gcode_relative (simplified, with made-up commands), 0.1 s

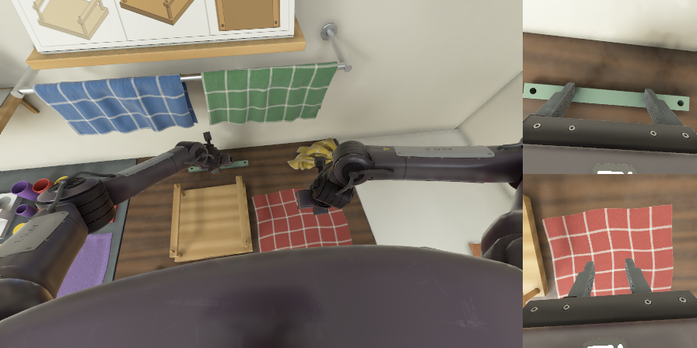R 352 -193 933, 26 1 -97, 0 -100 -1, 44. L 621 102 807, 48 0 -88, 0 -100 0, 100. Base. Head -8 60. Camera 121 -11 1555, 49 -7 -87, -14 -99 0

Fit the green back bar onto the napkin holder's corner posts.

T2 G91 G1 X-5.2 Y1.7 Z0.0
